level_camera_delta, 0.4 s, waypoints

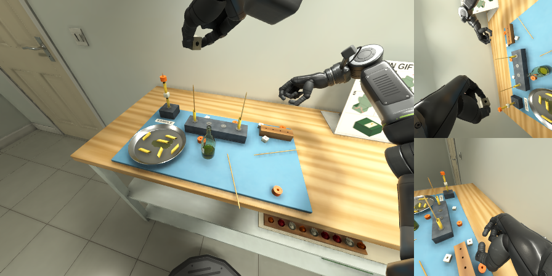R 310 271 477, -48 84 -27, -50 -1 87, 6, tips 18 32 107, 18 62 108, 6 44 74, -10 40 66, -21 39 60. L -18 48 292, -53 66 54, -77 -11 -62, 7, tips 15 -32 124, 15 -64 125, 7 -44 70, -10 -40 62, -21 -40 57. Base. Head -8 35. Camera 407, 1 70 71, 100 -2 0

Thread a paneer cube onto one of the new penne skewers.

R500500500500500500501t500500500i500500500m500500500r500500500l500500500 L506497514497477472496t500497499i500503500m500500500r500500500l500500500 B500500500
